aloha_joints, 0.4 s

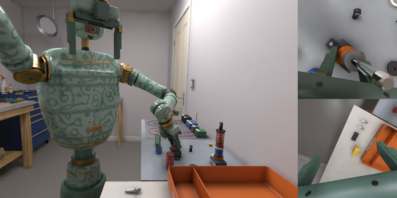R joints 134 32 -102 87 -102 127 -164, 450 -169 1304, 0 0 -100, 11 99 0, 110. L joints 62 41 -80 109 96 -137 10, 433 263 916, 14 45 -88, 96 -28 1, 39. Torso joints 386. Base. Camera 856 -404 1242, -67 73 -13, 74 68 3
[1.076, 0.709, -1.395, 1.898, 1.673, -2.396, 0.174, 0.35, 2.346, 0.561, -1.779, 1.521, -1.782, 2.213, -2.856, 1.00, 0.386, 0.000, 0.000, 0.000]

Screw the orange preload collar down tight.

[0.928, 0.951, -1.323, 2.154, 1.106, -1.808, -1.001, 0.31, 2.345, 0.561, -1.780, 1.518, -1.783, 2.213, -2.859, 1.00, 0.386, 0.000, 0.000, 0.000]
